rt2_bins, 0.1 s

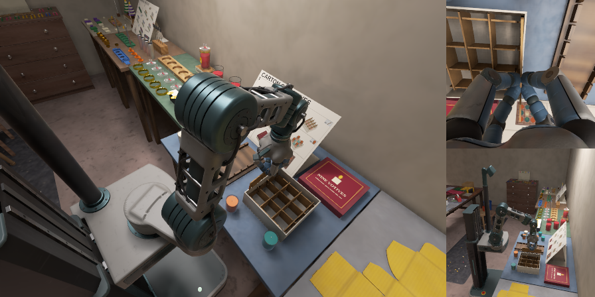R 442 -139 130, 0 1 -100, 71 71 0, 4, tips 0 -11 157, 12 0 157, 0 12 157, -11 0 156. Base. Camera 18 -337 694, 48 49 -73, 74 -67 4

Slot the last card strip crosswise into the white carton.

0 127 126 127 128 127 126 255 128 128 128 128 128 128 128 128 128 128 128 128 128 128 128
